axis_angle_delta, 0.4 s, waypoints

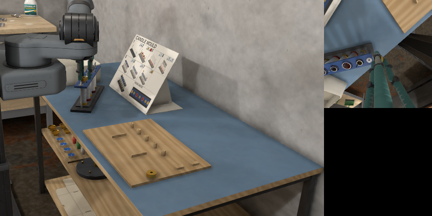R 343 304 175, -1 0 -100, -4 -100 0, 30. Base. Camera -216 -1268 693, 48 80 -37, 87 -50 5

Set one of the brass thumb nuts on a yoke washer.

position: 0.4 4.6 -0.9; rotation: 0.82 -0.57 0.02 0.5; gripper: 2.2
base: 0.0 0.0 0.0
